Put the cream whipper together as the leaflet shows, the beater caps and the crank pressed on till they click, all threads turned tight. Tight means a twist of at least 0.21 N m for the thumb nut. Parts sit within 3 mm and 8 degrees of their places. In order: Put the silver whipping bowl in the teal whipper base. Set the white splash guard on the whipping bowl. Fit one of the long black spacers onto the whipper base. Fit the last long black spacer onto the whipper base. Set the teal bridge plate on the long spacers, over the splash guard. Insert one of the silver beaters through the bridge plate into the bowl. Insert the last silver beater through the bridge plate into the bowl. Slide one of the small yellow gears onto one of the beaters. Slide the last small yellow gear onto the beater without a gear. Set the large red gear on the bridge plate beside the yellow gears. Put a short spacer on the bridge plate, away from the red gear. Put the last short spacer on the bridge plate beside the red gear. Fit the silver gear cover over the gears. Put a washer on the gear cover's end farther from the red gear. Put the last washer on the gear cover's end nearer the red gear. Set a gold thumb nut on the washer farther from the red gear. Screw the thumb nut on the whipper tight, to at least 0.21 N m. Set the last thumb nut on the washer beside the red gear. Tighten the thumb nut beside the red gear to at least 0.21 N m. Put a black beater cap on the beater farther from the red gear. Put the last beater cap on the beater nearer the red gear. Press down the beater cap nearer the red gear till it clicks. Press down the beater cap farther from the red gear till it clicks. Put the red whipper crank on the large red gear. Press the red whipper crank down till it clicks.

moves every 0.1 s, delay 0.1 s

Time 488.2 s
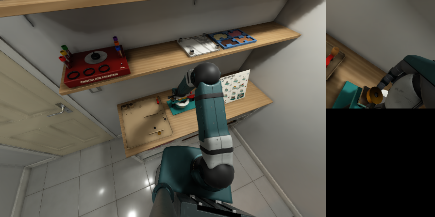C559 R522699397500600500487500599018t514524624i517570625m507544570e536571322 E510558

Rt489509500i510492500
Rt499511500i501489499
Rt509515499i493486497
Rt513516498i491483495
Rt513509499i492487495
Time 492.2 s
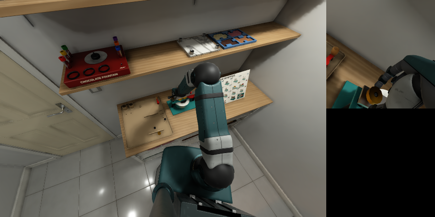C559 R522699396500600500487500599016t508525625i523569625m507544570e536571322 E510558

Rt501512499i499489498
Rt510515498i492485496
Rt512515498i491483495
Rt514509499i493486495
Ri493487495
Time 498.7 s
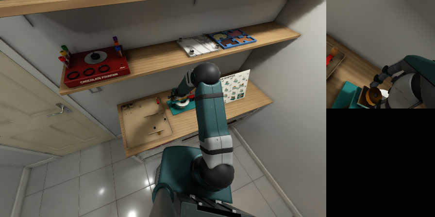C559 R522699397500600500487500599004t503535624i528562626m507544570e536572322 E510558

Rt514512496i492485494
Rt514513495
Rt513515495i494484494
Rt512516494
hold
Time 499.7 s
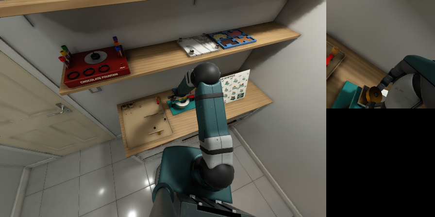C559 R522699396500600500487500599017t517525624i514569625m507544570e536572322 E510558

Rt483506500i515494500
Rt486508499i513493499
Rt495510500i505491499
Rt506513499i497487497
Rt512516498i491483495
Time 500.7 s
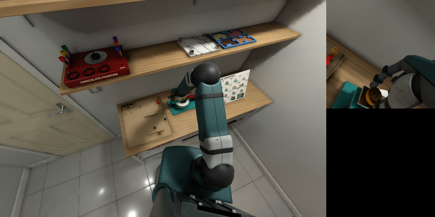C559 R522699397500600500487500599005t505533625i528563626m507544570e536571322 E510558

R501501499t513514495i493485494
Rt512515494i494484494
Rt511517494i496483494
hold
Rt503500500i497500500
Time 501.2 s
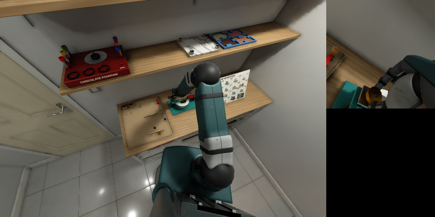C559 R522699397500600500487500599011t514529625i518565625m507544570e536572322 E510558

Rt501497499i498503500
Rt501496500i499504500
Rt498497499i502503499
Rt490499500i508501500
Rt484504500i514496500
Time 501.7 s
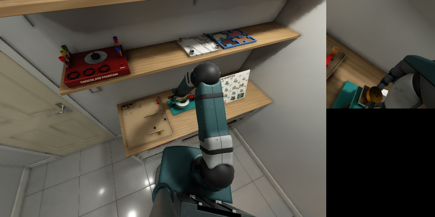C559 R522699396500600500487500599017t517525624i515569625m507544570e536572322 E510558

Rt484507500i515493500
Rt491509500i509491500
Rt502512499i500488498
Rt510515498i492485496
Rt512515497i490483494
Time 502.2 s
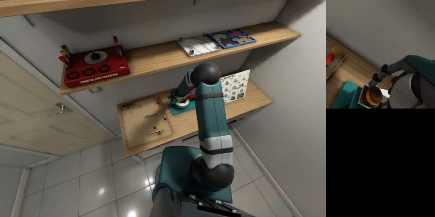C559 R522699397500600500487500599004t500534624i532561625m507544570e536572322 E510558

Rt513508499i492487495
hold
Rt514510498i493487495
Rt514511496i493486494
Ri492486493
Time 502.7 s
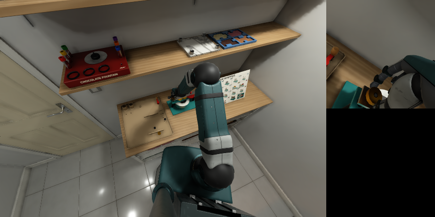C559 R522699397500600500487500599005t505533625i528562626m507544570e536572322 E510558

Rt513514495i493484494
Rt512516494i494484494
Rt511517494
Rt509518494
Rt503498500i499502500
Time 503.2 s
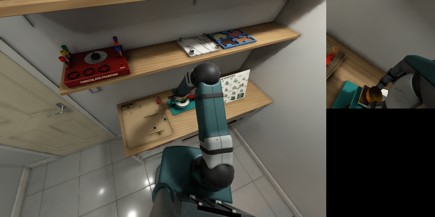C559 R522699396500600500487500599012t514528625i516566625m507544570e536572322 E510558

Rt501496500i499505500
Rt499496500
Rt493498500i505502500
Rt486502500i512498500
Rt483507500i516493500
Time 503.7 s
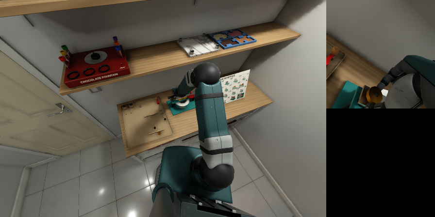C559 R522699396500600500487500599018t515524625i516570625m507544570e536572322 E510558

R500500500t488509499i512492499
Rt498511499i503490499
Rt508514499i495487497
Rt512515498i491483495
Rt513509499i492486496
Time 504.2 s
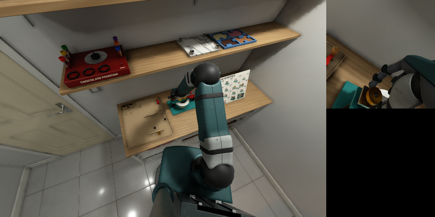C559 R522699397500600500487500599003t501535624i531561625m507544570e536572322 E510558

Rt514509498i493487495
Ri493486495
Rt514510497i493486494
Rt514512496i492486494
Rt514513495
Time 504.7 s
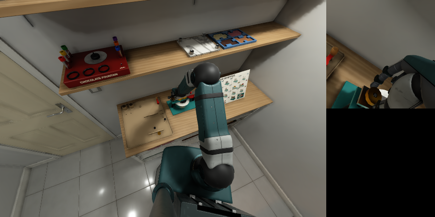C559 R522699397500600500487500599006t505533624i527563626m507544570e536572322 E510558

Rt513514495i493484494
Rt512516494
Rt511517494
Rt504499500i498501500
Rt503496500i500504500
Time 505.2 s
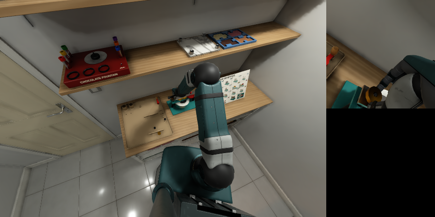C559 R522699397500600500487500599011t514529624i515565625m507544570e536572322 E510558

Rt502495500i500505500
Rt497497500i503503500
Rt489500500i510500500
Rt484505500i515495500
Rt485508500i514492500
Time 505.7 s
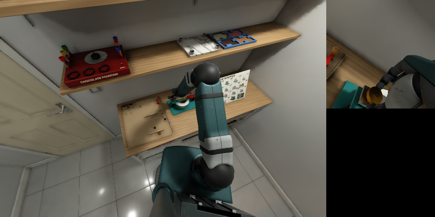C559 R522699396500600500487500599018t512524625i519570625m507544570e536572322 E510558

Rt493510499i507491499
Rt504513499i498488497
Rt512516498i492484495
Rt514510499i491486495
hold
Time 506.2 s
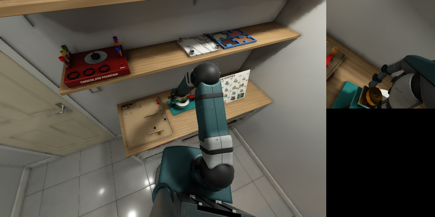C559 R522699397500600500487500599002t502536624i531561625m507544570e536572322 E510558

Rt513509498i492486495
Rt513511497i493486495
Rt513512496i493485494
Rt513514495i493485494
Rt512515494i493484493
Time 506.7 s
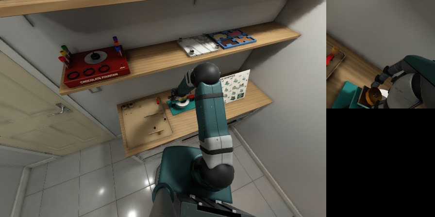C559 R522699397500600500487500599008t507532625i526564626m507544570e536572322 E510558

Rt511516494i494483494
Rt510517494
Rt504500500i497500500
Rt502497500i499502500
Rt501495500i499504500
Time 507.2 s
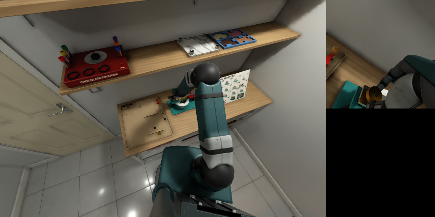C559 R522699396500600500487500599012t517528625i515566625m507544570e536572322 E510558

Rt499497499i501503499
Rt492499499i507501499
Rt485503500i513497500
Rt483507500i515493500
Rt489509500i510492500
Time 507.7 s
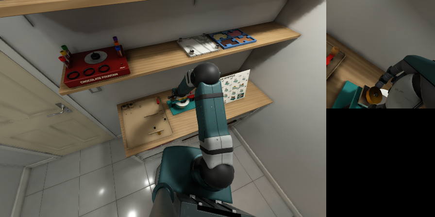C559 R522699396500600500487500599017t509525624i522569625m507544570e536572322 E510558

Rt499511499i501489498
Rt509515499i494486497
Rt512516498i491483495
Rt513509499i492487496
Rt513509498
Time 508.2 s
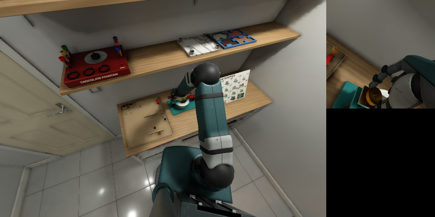C559 R522699397500600500487500599001t502536624i530560625m507544570e536572322 E510558

Rt514509497i493487494
Rt514511496i493486494
Ri493486494
Rt513514495i492485494
Rt513515495
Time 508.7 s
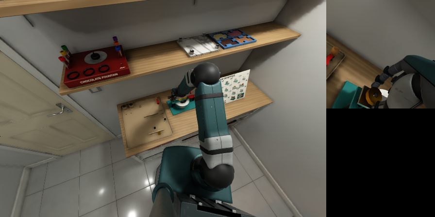C559 R522699397500600500487500599008t507531624i525564626m507544570e536572322 E510558

Rt512517494i496483494
Ri499483494
Rt504499500i498501500
Rt502496500i498505500
hold
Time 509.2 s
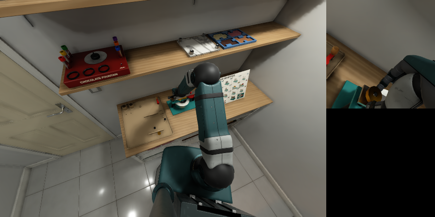C559 R522699396500600500487500599012t516528625i515566625m507544570e536572322 E510558

Rt495498499i504503499
Rt487501500i511499500
Rt483506500i516494500
Rt486508500i514492500
Rt496510499i505491499
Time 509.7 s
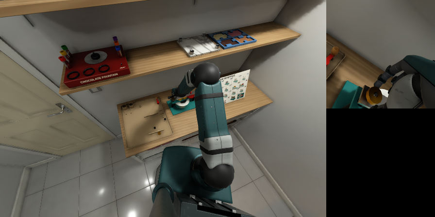C559 R522699396500600500487500599016t505526625i525568625m507544570e536572322 E510558

Rt506514498i496487497
Rt512516498i491484495
Rt514510499i492486496
hold
Rt514510498i493487495
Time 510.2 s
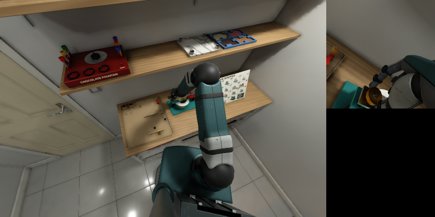C559 R522699397500600500487500599002t502535624i530561625m507544570e536572322 E510558

R500501499t513510497i492486494
Rt514511496i492486494
Rt514513495i492485494
Rt514514495
Rt512516494i495484494
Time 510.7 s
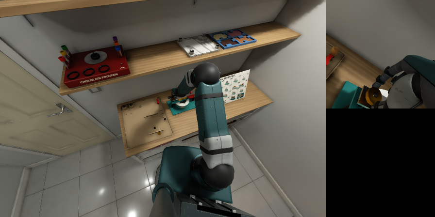C559 R522699397500600500487500599009t508531624i523564626m507544570e536572322 E510558

Rt511517494
Rt505499500i497501500
Rt503496500i499503500
Rt502495500i500505500
Rt498497500i502503500
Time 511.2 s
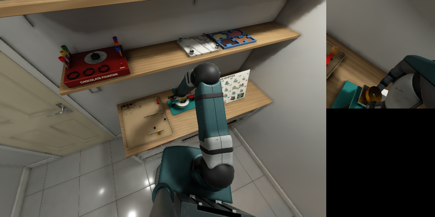C559 R522699396500600500487500599014t516527624i515567625m507544570e536572322 E510558

Rt491500500i509500500
Rt484504500i514496500
Rt484508500i515493500
Rt491509499i508492499
Rt502512499i500489498
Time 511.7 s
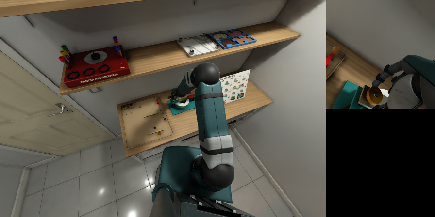C559 R522699396500600500487500599013t502527625i529566626m507544570e536572322 E510558

Rt510515498i492484496
Rt512515498i491482495
Rt513509499i492486495
hold
Rt514509498i492486494
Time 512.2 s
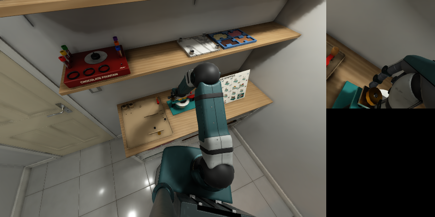C559 R522699397500600500487500599002t502536624i530562626m507544570e536572322 E510558

Rt514511496i492486493
Rt514512495i492485493
Rt514513495i493484494
Rt514515495i495483494
Ri497483495
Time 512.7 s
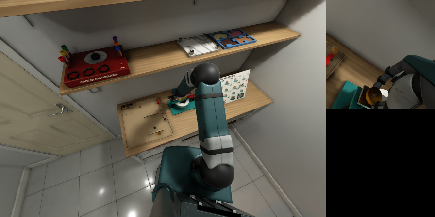C559 R522699397500600500487500599009t508531624i521565625m507544570e536572322 E510558

hold
Rt505497500i498502500
Rt504494500i499504500
Rt502495499
Rt494497499i505502499
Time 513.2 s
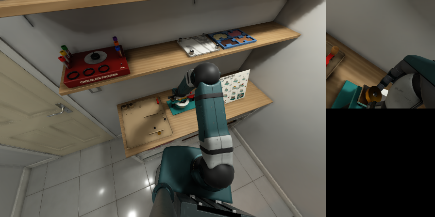C559 R522699396500600500487500599014t516527625i515568625m507544570e536572322 E510558

Rt486502500i512498500
Rt483506500i515494499
Rt488509500i512492500
Rt498511500i504490499
Rt507514499i495486497
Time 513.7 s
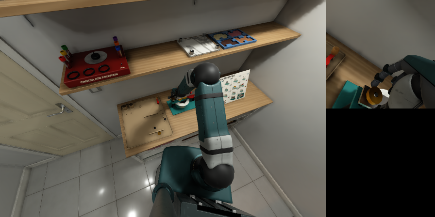C559 R522699396500600500487500599011t500529624i531565625m507544570e536572322 E510558

Rt513516498i491483495
Rt513509499i491486496
Ri492487495
Rt513509498
Rt513511496i493486494
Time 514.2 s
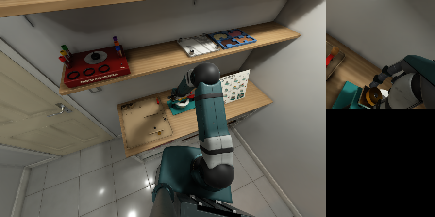C559 R522699397500600500487500599004t504534625i528562626m507544570e536572322 E510558

Rt513512495i493485493
Rt513514495i492485494
Rt512515495
Rt511517494i496483494
hold
